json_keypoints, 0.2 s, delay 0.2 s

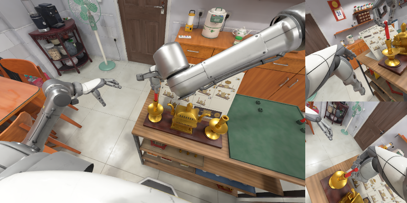R 501 129 268, 1 -3 -100, 87 50 0, 7, tips 16 37 134, 26 59 135, 7 62 135, -11 46 61. L 469 362 177, 25 -38 -89, -88 30 -38, 104, tips 9 10 133, 25 -112 135, 6 -113 135, -11 -113 131. Base. Camera 127 26 651, 60 19 -78, 30 -95 0
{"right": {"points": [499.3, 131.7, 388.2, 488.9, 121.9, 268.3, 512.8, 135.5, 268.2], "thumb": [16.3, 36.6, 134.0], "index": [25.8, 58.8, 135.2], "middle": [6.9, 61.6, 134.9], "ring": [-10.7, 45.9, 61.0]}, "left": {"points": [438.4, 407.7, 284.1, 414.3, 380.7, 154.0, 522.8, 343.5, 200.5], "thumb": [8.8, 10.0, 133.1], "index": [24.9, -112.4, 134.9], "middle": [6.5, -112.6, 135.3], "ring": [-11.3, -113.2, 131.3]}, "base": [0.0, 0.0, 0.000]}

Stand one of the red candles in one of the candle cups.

{"right": {"points": [500.5, 131.7, 377.9, 493.9, 123.9, 258.0, 511.3, 133.8, 258.0], "thumb": [13.3, 43.9, 131.9], "index": [25.3, 56.7, 134.4], "middle": [6.5, 57.2, 132.7], "ring": [-10.8, 45.9, 61.1]}, "left": {"points": [438.8, 407.5, 284.0, 414.6, 380.5, 154.0, 523.1, 343.3, 200.4]}, "base": [0.1, -0.1, 0.000]}
